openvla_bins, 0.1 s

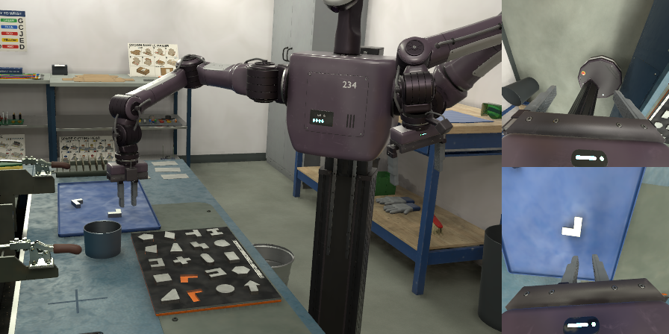R -365 104 1718, -4 97 26, 87 -9 48, 26. L 385 13 1345, 13 89 45, -93 27 -26, 110. Base. Camera 621, 4 -97 -26

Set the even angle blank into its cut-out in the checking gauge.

119 127 140 127 141 131 59 128 128 128 128 128 128 255 128 128 128
